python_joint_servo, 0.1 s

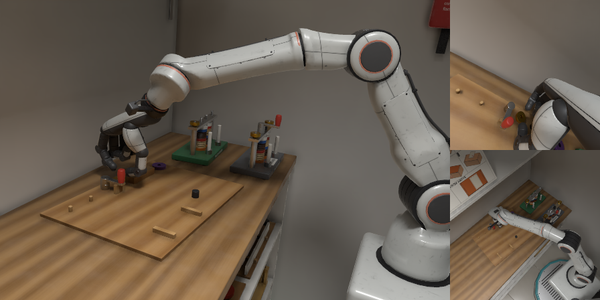R joints -21 28 80 -36 47 27, 761 220 895, 0 -1 -100, 100 -9 0, 20, tips 24 37 155, 24 95 156, 9 62 105, -14 57 93, -30 55 85. Torso joints 363. Base. Camera 168 930 1276, 39 -87 -31, -90 -43 9
arm.servo_j([-0.359, 0.490, 1.393, -0.635, 0.827, 0.476])
arm.gripper.move(0.020)
arm.move_thumb(0.024, 0.037, 0.155)
arm.move_index(0.024, 0.095, 0.156)
arm.move_middle(0.009, 0.062, 0.105)
arm.move_ring(-0.014, 0.057, 0.093)
arm.move_little(-0.030, 0.055, 0.085)
torso.move(0.363)
base.move(0.000, 0.000, 0.000)

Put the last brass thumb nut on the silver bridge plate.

arm.servo_j([-0.357, 0.496, 1.389, -0.633, 0.823, 0.475])
arm.move_index(0.024, 0.095, 0.157)
arm.move_little(-0.030, 0.056, 0.084)
